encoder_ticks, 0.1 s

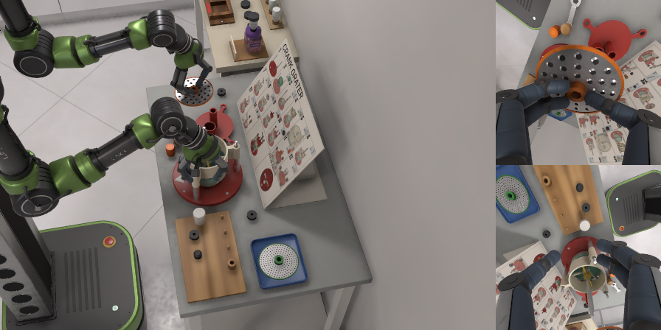R joints -13 -2 114 -18 -76 -154, 495 -162 252, 0 0 -100, -97 26 0, 49, tips 0 -34 146, 12 32 147, -12 32 147. L joints -7 -1 108 -11 -73 -135, 519 152 228, 5 -29 -96, 84 53 -12, 17, tips 0 16 128, 12 -18 131, -12 -18 131. Torso joints 800. Base. Camera 407 -1062 1570, 13 56 -82, 98 -20 2
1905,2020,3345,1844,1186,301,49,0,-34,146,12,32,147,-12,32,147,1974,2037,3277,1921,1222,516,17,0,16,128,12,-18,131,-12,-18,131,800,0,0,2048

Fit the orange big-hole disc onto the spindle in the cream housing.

1905,2019,3345,1844,1187,301,47,0,-32,146,12,31,147,-12,31,147,1885,2076,3274,1937,1190,491,2,0,12,126,12,-14,129,-12,-14,128,800,0,0,2048
